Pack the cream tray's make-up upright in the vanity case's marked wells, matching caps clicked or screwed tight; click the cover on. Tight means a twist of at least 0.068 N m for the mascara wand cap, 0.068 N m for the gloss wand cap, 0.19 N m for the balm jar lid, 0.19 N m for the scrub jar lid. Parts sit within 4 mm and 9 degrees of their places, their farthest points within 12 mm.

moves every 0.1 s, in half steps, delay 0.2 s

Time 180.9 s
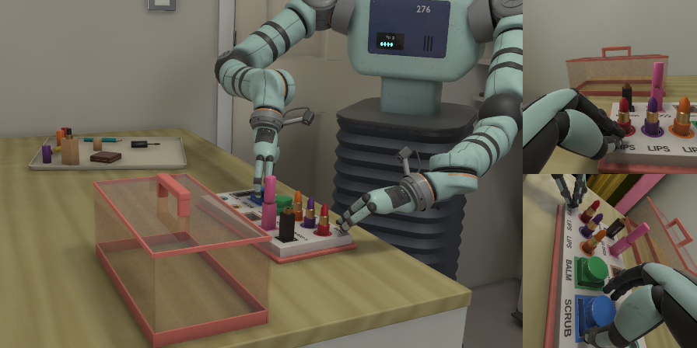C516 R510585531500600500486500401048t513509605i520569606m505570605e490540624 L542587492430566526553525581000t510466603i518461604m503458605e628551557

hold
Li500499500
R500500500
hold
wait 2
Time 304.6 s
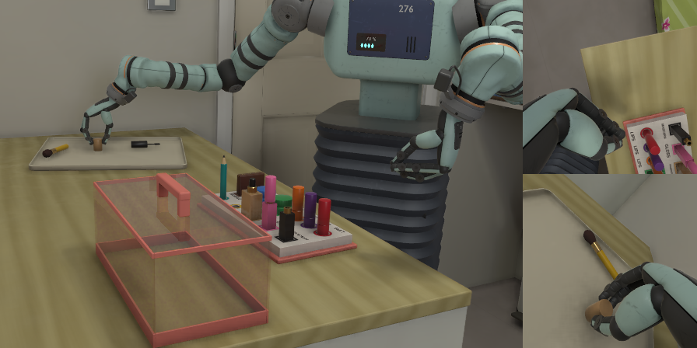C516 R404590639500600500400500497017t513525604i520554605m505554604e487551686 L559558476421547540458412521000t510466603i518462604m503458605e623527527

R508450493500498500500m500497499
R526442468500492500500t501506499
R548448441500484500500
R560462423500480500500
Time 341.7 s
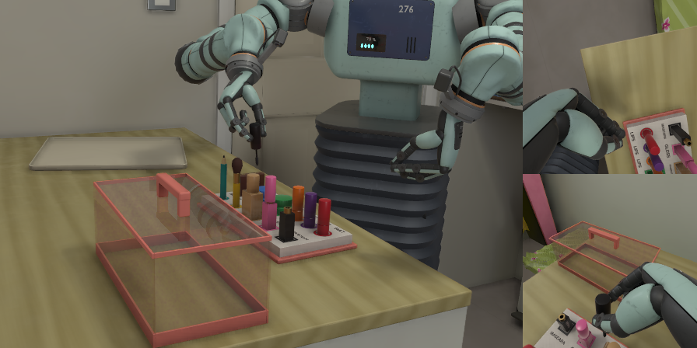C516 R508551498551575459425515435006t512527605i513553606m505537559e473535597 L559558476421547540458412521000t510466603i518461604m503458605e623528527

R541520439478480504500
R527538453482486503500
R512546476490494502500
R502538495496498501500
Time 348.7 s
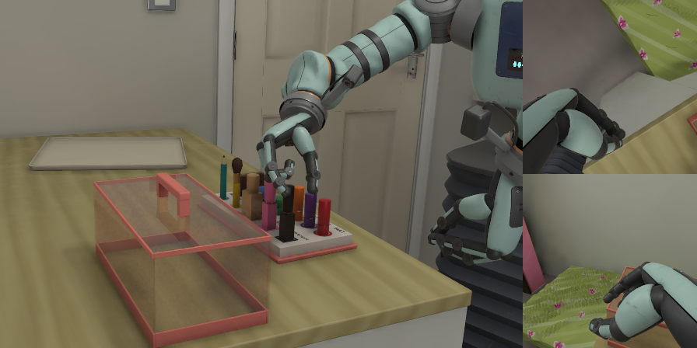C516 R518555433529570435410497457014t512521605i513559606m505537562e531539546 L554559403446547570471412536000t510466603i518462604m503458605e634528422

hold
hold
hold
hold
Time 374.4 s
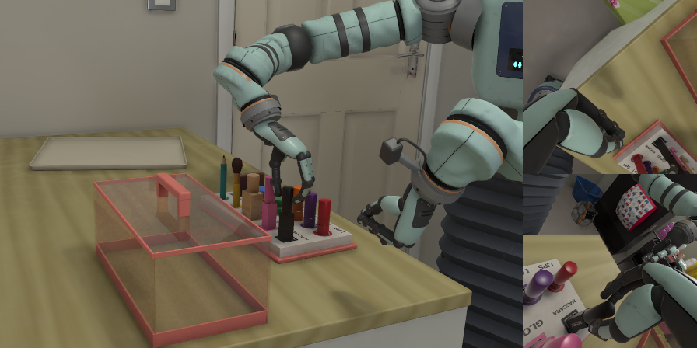C516 R519572483500600500574500432028t512519605i520559605m506560605e521522566 L543569444447525581484403519000t510467604i518462604m503458605e634545434

R504496499500506500500t500505500i500495500m499494500
R504496499501524502500t500505500i500495500m500494500
R503498501501564502500i500495500m500494500
R501498502498594501500t500500499i500494500m500500499 Li501498500
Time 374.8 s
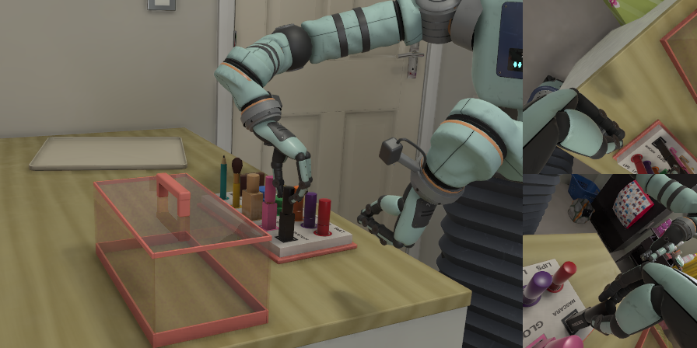C516 R519572483500600500569500428014t512525605i520553605m505552606e521521568 L543569445447525581484403519000t510466604i518462604m503458605e634545434

R503498501498602501500t501507498i500498499m499497498 Lt501498499
R503498503500604500500t502514496i499497498m499494497
R504498500500604500500t503519494i499495497m499491496
R504498499498604501500e505526490
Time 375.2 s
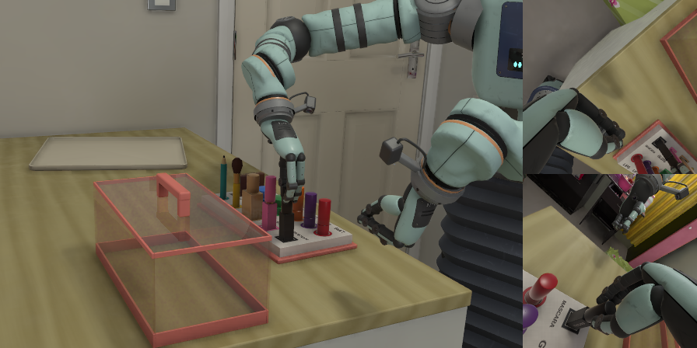C516 R518572483499600501508501400012t512526605i520549606m505551605e521516578 L543568445447525581484403519000t510466603i518462604m503458605e634545434

R501496497498606501500t504516495i499493498
R500494500497588503500
R500494500499544503500t506515495i498494498
R500496500501512502500
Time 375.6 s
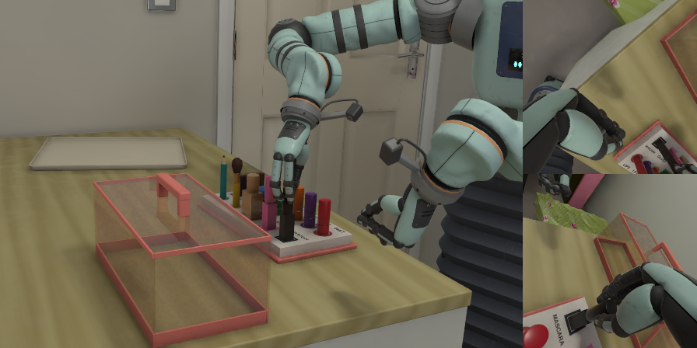C516 R519573483501600500436501423010t509528604i521549605m505551606e522522574 L543569444447525581484403519000t510467603i518462604m503458605e634545434

Rt508516495m500490496
hold
R501496502500516500500
R503496501500546500500t510516495m499489495 Li500498500
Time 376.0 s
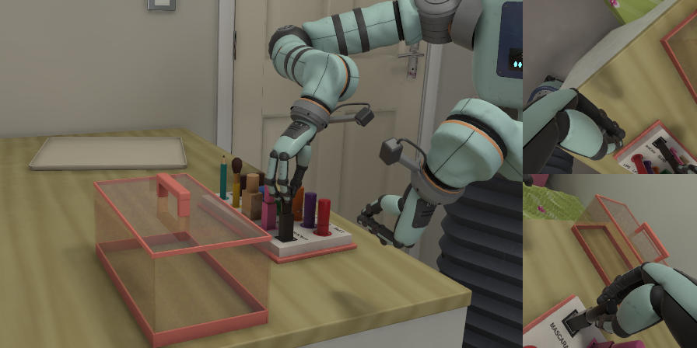C516 R519572483499600500427499431010t508528604i520548605m505552606e522522573 L543568444447525581484403519000t510467603i518462604m503458605e634545434

R503496501500566500500 Lt502497500
R503496501500574500500
R503496501501562502500
R503496501501532502500t514515495
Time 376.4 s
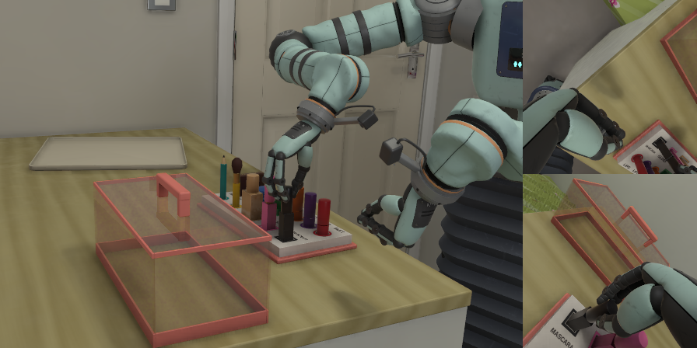C516 R518572483500600500408500461009t507529604i520548605m505552606e523526564 L543569444447525581484403519000t510467604i518462604m503458605e634545434

hold
hold
Lt501498499
R501496502500488500500
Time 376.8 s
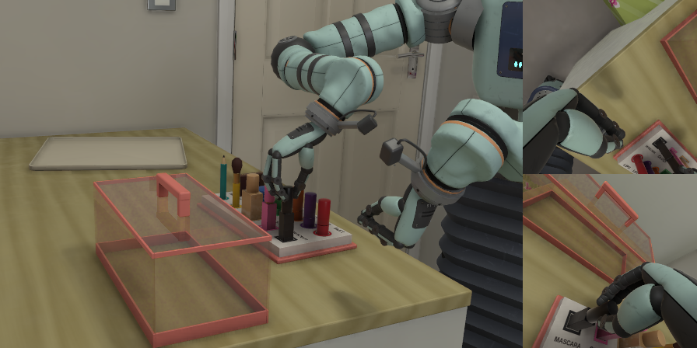C516 R519572483499600500402499481008t506529604i520547604m505552606e523527560 L543569444447525581484403519000t510466604i518462604m503458605e634545434

R501496502500462500500
R501496502500454500500
R501496502500474500500
R501496502500492500500
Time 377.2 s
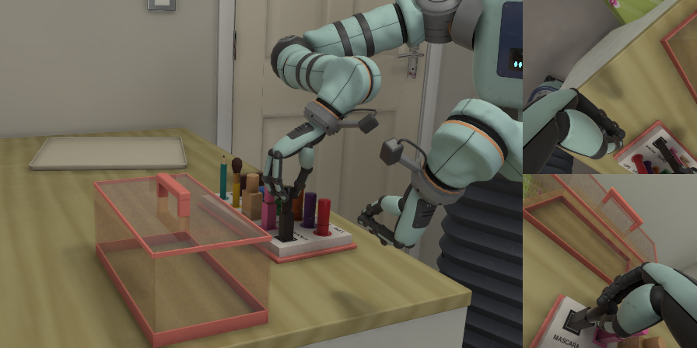C516 R519572483500600500407500464009t508528604i520548605m505552606e523526566 L543569444447525581484403519000t510467604i518462604m503458605e634545434

hold
hold
R503496501500500500500t506509498i499496499m500493498
R503496501500498500500t501501500i500499500m500499500
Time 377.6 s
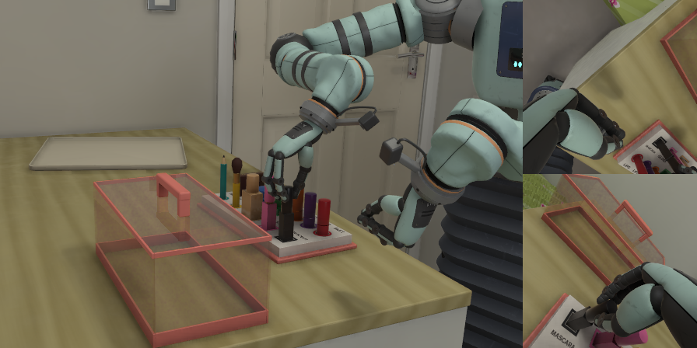C516 R519572483500600500410500457010t510528604i520549605m505552606e523526567 L543569444447525581484403519000t510467604i518462604m503458605e634545434

R503496501500500500500t500499500i500501500m500501500
R503496501500504500500t500499500i500502500m500501500
R503496501t501498500i500503500m500502500
R503494501t501498500i500503500m500502500
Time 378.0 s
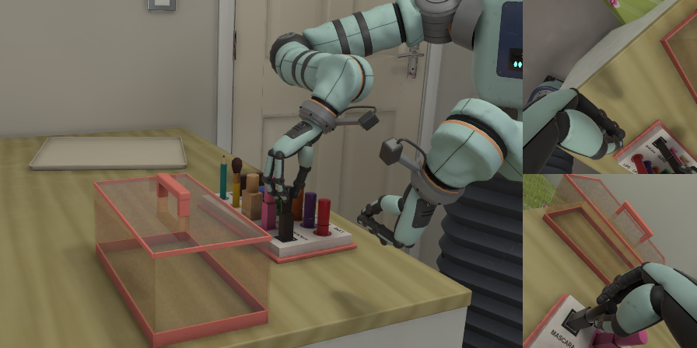C516 R519572483500600500410500457013t509526605i520549605m505554607e523526566 L543569445447525581484403519000t510467604i518462604m503458605e634545434

R503488501t502493500i500508500m500507499
R503480501t502493500i500508500
R503466501m500504499
R502458499t502498500
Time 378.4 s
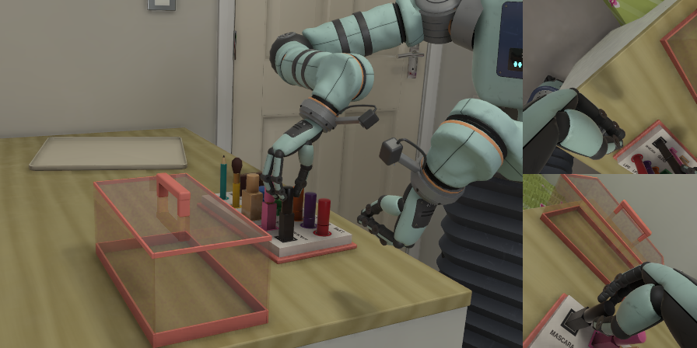C516 R518571483500600500409500458022t511522605i520555605m505558606e522525566 L543569444447525581484403519000t510467604i518462604m503458605e634545434

R502470499t501499500
Ri500501500
hold
hold
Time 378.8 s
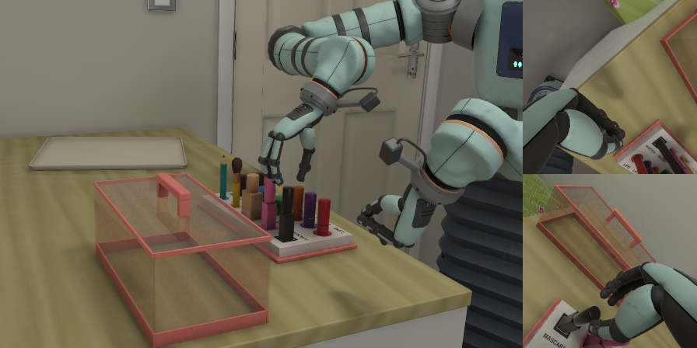C516 R518565483500600500409500458029t512518605i521559605m505560605e521522566 L543569444447525581484403519000t510467604i518462604m503458605e634545434

R503496501500490500500
R501494504500480500500
R500494506500474500500
R500494506500468500500
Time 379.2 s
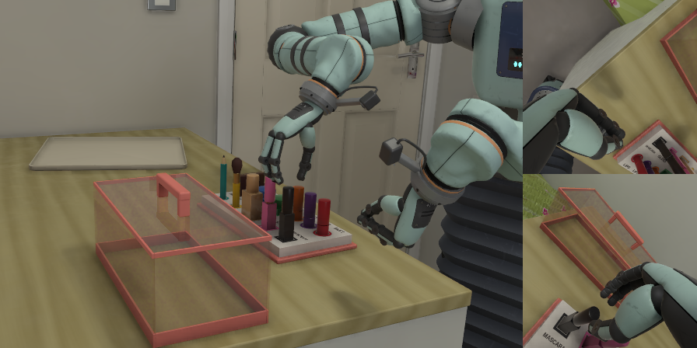C516 R518565483500600500413500451030t512518605i521560605m505560605e521522568 L543569444447525581484403519000t510467604i518461604m503458605e634545434

R498494507500466500500
R498494507500464500500
R498492507498464501500
R498494507500464500500
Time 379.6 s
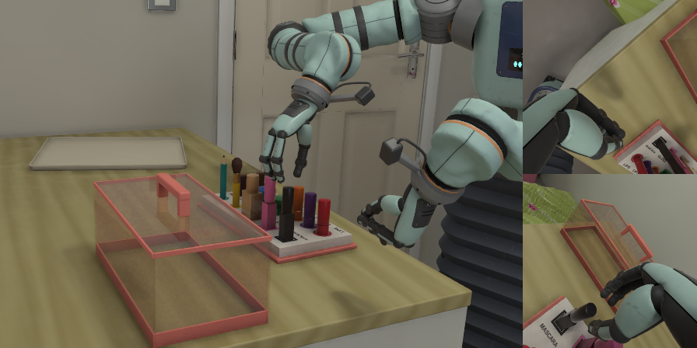C516 R518564485500600500428500430030t512518605i521560605m505560605e522520575 L543569445447525581484403519000t510467604i518461604m503458605e634545434

R498494507500464500500e500482522
R498494507500464500500
R498492507500464500500
R498492507500464500500
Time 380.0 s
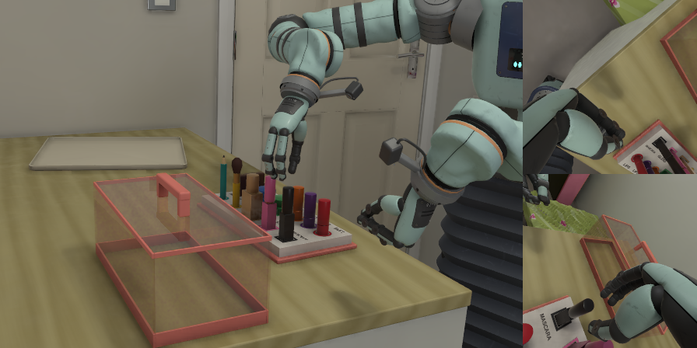C516 R517564486500600500450500413030t512518605i521560605m505560605e522516581 L543569445447525581484403519000t510466604i518461604m503458605e634545434

R500494506500464500500
R500494506500462500500
R498494507500462500500
R498494507500464500500 Li500499500
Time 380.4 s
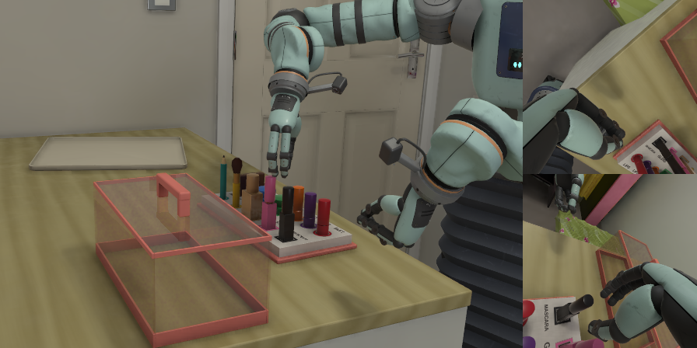C516 R516563488500600500476500403030t512518605i521560605m505560605e522514584 L543568445447525581484403519000t510466604i518461604m503458605e634545434

R498494507500464500500
R500494506500464500500
R500494506500464500500
R498494507501462502500
